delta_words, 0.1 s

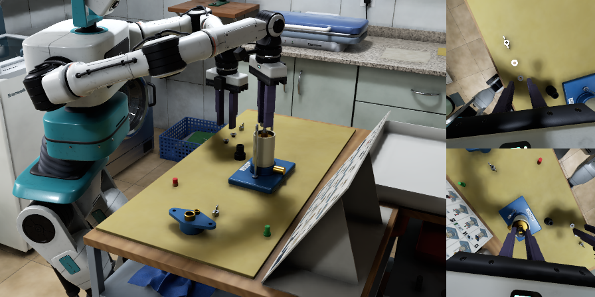R 116 534 1323, 0 100 0, -37 0 93, 25. L 14 634 1549, 0 100 0, 79 0 -61, 36. Base. Camera 713, 0 42 91, 100 -1 0

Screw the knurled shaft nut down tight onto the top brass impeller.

R down 8 ccw 1 close 24 L right 0 B500500500
